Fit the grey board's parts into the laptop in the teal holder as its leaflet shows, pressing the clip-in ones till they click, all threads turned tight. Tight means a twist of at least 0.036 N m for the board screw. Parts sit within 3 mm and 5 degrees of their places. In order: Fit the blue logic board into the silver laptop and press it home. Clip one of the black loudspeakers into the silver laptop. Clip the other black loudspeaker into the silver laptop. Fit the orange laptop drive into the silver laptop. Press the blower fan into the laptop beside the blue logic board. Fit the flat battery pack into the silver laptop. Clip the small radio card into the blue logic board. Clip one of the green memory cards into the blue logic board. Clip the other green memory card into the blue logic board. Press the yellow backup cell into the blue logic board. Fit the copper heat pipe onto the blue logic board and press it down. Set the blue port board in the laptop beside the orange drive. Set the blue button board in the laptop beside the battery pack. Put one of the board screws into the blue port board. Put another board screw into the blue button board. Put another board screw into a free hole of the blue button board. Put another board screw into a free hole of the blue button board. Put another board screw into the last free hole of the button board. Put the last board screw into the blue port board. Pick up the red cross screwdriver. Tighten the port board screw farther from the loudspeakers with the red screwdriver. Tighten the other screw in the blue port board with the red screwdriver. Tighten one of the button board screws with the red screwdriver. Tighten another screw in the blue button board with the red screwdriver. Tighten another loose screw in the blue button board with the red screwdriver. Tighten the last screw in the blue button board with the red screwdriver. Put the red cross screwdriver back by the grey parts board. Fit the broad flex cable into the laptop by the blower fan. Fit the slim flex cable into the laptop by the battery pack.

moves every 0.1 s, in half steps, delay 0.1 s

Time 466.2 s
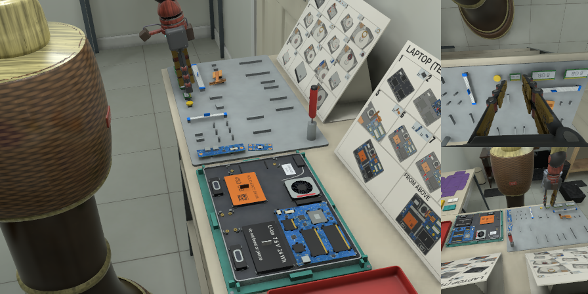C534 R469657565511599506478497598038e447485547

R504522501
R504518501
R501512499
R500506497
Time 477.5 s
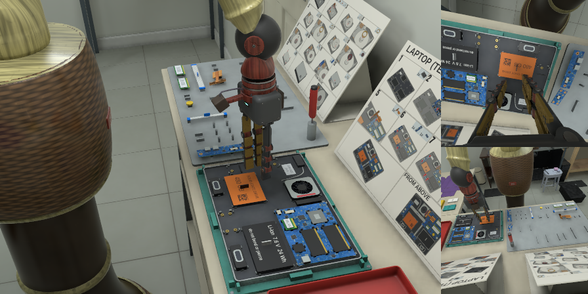C534 R513652461500600498455502589038e461492471

R448498625501462501500
R447498626501460501500
R450498626503458503500
R448498625503456503500
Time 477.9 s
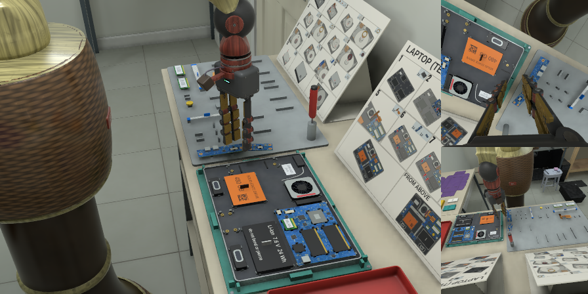C534 R503652486500600498432502573038e458488486

R451498624503454500500
R448498625503454500500
R450498623501456501500
R450498623503456503500
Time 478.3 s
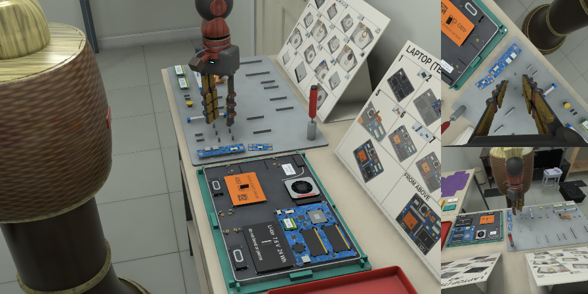C534 R492652512500600498412501548038e453486503

R450498623503456503500
R450498623504458501500
R448498625504458501500
R448498625503460503500
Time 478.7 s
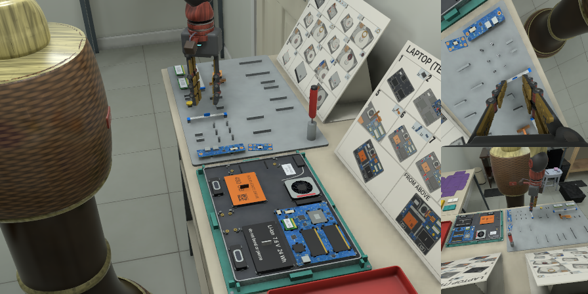C534 R482652538500600498402501519038e448485519

R448498625503462503500
R448498625504466501500
R452498620503470500500
R455500609501474501500
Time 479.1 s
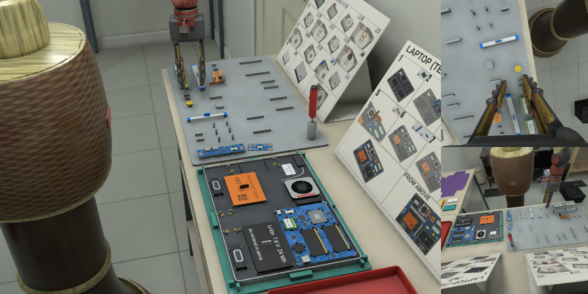C534 R472653564500600499400500494038e441487534

R463500592503480503500
R471502572503486503500
R480504553504490501500
R485508536
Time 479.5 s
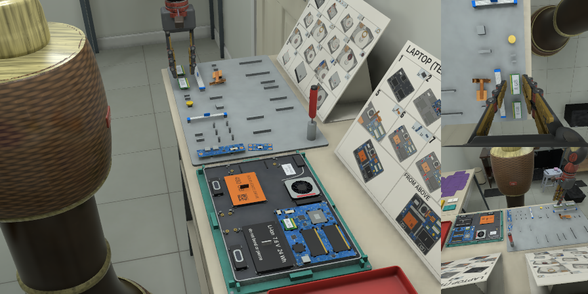C534 R465654581500600498402500480038e435489545

R492506520
R496506507
R497504500
R499502499500498500500
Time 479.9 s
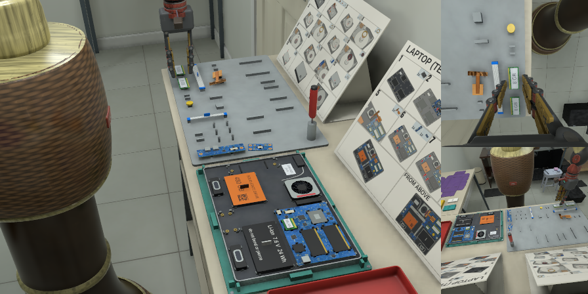C534 R463656585500600499402499479038e434491549

hold
hold
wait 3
R498496496
R498496493
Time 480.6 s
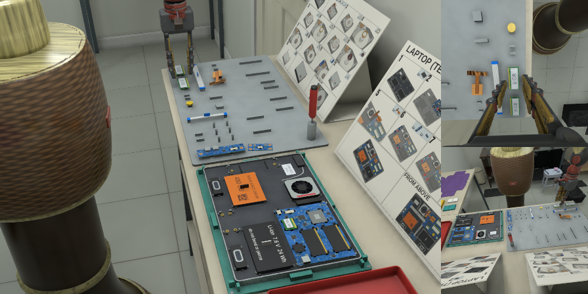C534 R464656585500600499402499478038e434492549

hold
hold
hold
hold
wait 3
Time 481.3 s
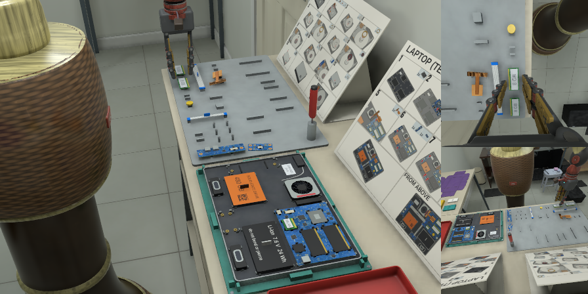C534 R464656585500600499402499478038e434492549

hold
R500504497
R501514499
R501524499500502500500
R501528499
R500522497
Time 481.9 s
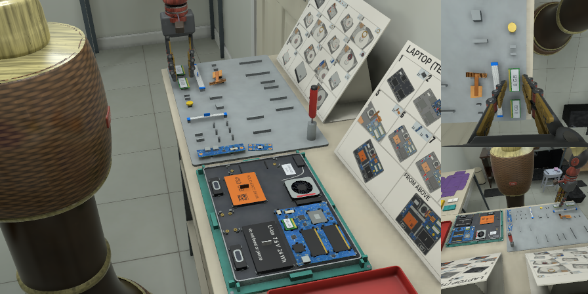C534 R464659585500600499402499479038e436494550

R499514499501500499500
R497506497
R497502497
hold
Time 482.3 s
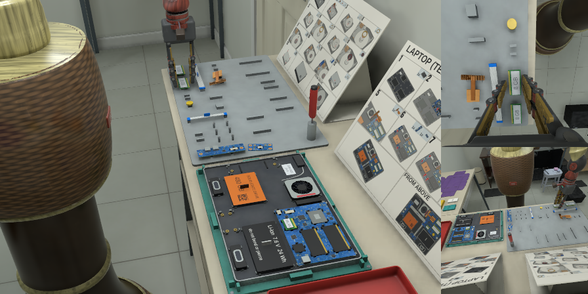C534 R464663585500600499402500479038e437498551

hold
R499496499500500500484
hold
hold
hold
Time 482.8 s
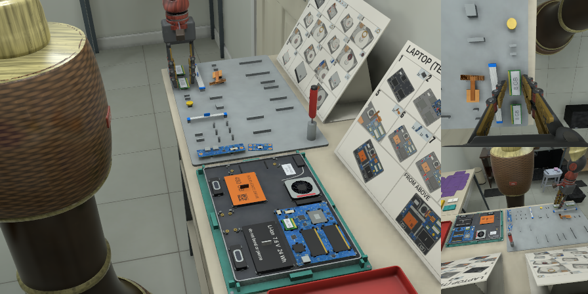C534 R464664585500600499402500479038e437498552

hold
hold
hold
hold
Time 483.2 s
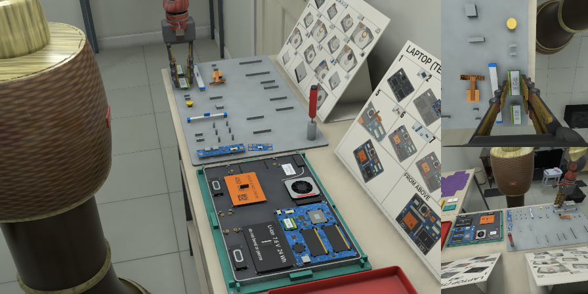C534 R464664585500600499402500479029e437498552

R498496496500500500504
hold
hold
R499498499
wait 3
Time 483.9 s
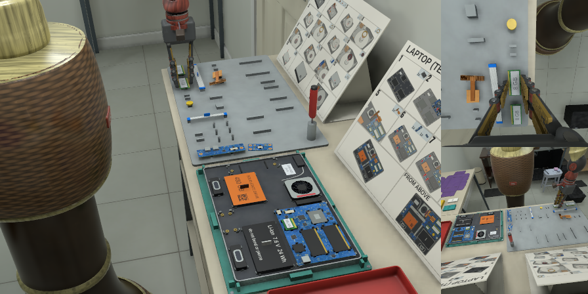C534 R464664585500600499402500479029e437498552

R499482499
R500466494
R511452474
R522452444
R540462414
